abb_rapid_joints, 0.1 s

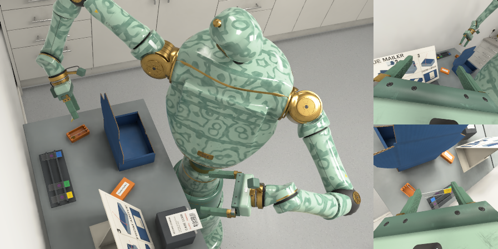R joints 9 125 -81 111 -5 54 134, 151 -498 209, 28 54 -79, 77 37 52, 74. L joints 54 45 -42 122 -95 63 -46, 395 44 416, 9 -93 -35, -99 -7 -7, 110. Torso joints 482. Base. Camera 968 2 1435, -60 -7 -80, -30 94 15
T_ROB_R: MoveAbsJ [9.3,125.0,-81.5,110.9,-4.9,54.4,134.1], vmax, fine, tool0;
T_ROB_R: g_MoveTo 74.4;
T_ROB_L: MoveAbsJ [54.1,45.3,-41.6,122.1,-94.8,63.1,-45.6], vmax, fine, tool0;
T_ROB_L: g_MoveTo 110.0;
Set_torso [481.5];
Set_base [0.0,0.0,0.0];

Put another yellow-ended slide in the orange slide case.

T_ROB_R: MoveAbsJ [9.9,121.6,-87.0,105.0,0.0,61.6,135.8], vmax, fine, tool0;
T_ROB_R: g_MoveTo 70.5;
Set_base [0.0,-0.3,0.0];
